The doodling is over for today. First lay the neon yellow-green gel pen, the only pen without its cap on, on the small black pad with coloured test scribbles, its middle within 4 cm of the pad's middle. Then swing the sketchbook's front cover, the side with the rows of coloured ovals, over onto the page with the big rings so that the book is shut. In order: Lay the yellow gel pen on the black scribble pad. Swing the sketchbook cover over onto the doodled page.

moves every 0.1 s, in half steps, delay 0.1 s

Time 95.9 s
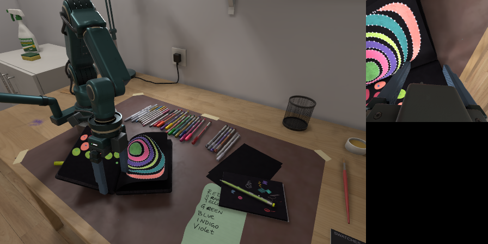C535 R453606338492599491461488408071

R499502497497500490495
hold
hold
hold
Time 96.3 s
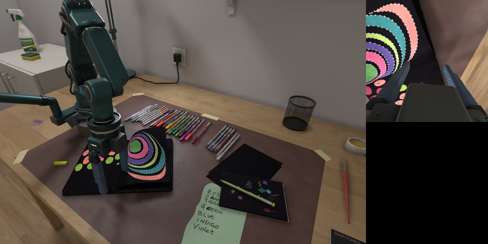C535 R453606339495600492461491408074

hold
hold
R501500498497500501506
R501492498
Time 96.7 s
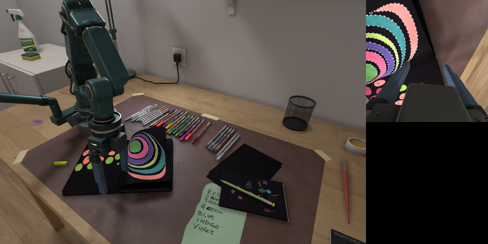C535 R453606339495600492461490408075

R500486500500502500500
R500484500505504493500
R500488500510506484500
R499496502514506478500
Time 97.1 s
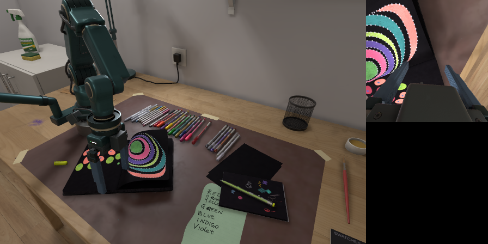C535 R453605339495600492461490409080

R501498503516508472500
R501500503516506474500
R501498503512506479500
hold
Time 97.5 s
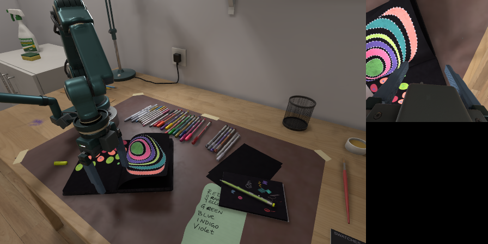C535 R453604339510599501456506410080

hold
R500500500501500498500
hold
hold
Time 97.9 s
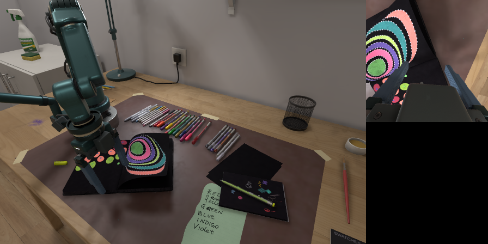C535 R453604339514599503456509411080

hold
R499510502502502501500
R501520503
R501526503
